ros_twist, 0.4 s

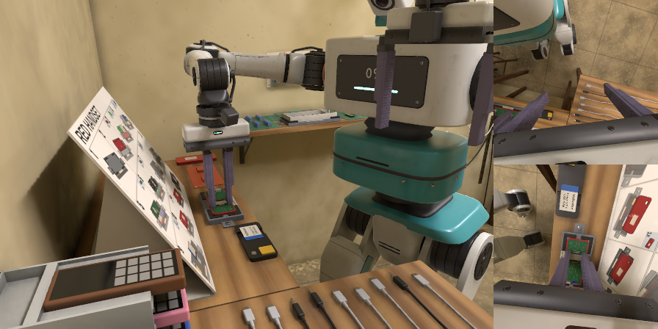R 437 -166 31, 0 0 -100, 92 -39 0, 25. L 293 179 219, 0 0 -100, 0 100 0, 128. Base. Camera 819 423 358, -58 -74 -34, -78 62 -4

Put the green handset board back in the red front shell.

right_twist: {linear: {x: 0.000, y: 0.000, z: 0.000}, angular: {x: 0.00, y: 0.00, z: -0.02}}
right_gripper: {position: 0.038}
left_twist: {linear: {x: 0.000, y: 0.000, z: 0.000}, angular: {x: 0.00, y: 0.00, z: 0.00}}
left_gripper: {position: 0.128}
cmd_vel: {linear: {x: 0.000, y: 0.000}, angular: {z: 0.000}}
